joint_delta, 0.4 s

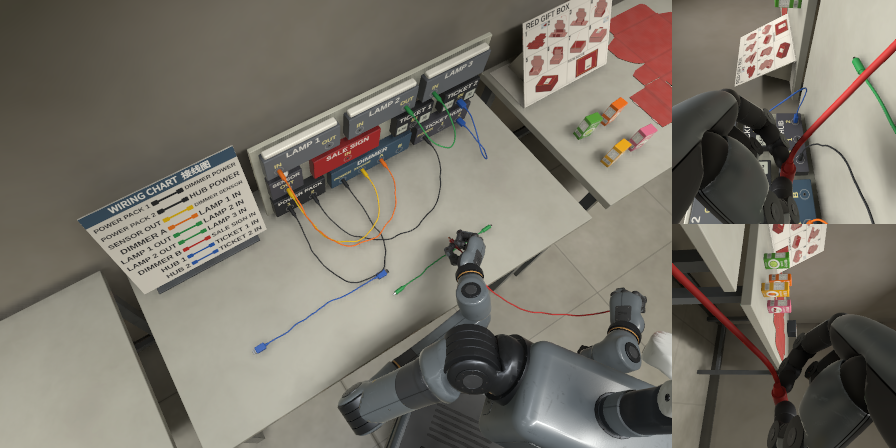R joints -11 31 -52 134 -55 -77 18, 418 -162 135, 47 -63 -62, 87 43 23, 0, tips 17 33 107, 25 55 109, 6 45 63, -14 43 56. L joints -35 34 -23 140 -46 -55 14, 406 302 130, 42 66 -62, -90 37 -22, 0, tips 16 -34 108, 25 -56 110, 6 -46 63, -14 -43 56. Torso joints 641. Base. Camera -174 385 1279, 39 18 -90, 41 -91 0

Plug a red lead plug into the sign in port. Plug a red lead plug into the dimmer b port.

R501498499500499498499499t502507496i500493496m500500500r500500500 L498501503502502502500500t502493497i499507496m500500500r500500500 B610509596
